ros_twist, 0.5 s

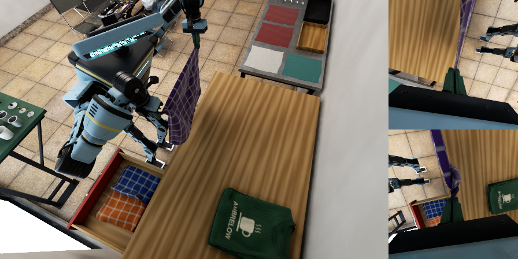R 381 -224 1208, 17 17 -97, 99 1 17, 2. L 371 231 1209, 15 -15 -98, -99 -1 -15, 2. Base. Camera 723 -565 1852, -24 45 -86, 92 38 -5

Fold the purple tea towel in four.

right_twist: {linear: {x: -0.076, y: -0.006, z: -0.113}, angular: {x: 0.00, y: 0.26, z: 0.00}}
right_gripper: {position: 0.000}
left_twist: {linear: {x: -0.059, y: 0.007, z: -0.115}, angular: {x: 0.00, y: 0.24, z: 0.00}}
left_gripper: {position: 0.004}
cmd_vel: {linear: {x: 0.000, y: 0.000}, angular: {z: 0.000}}
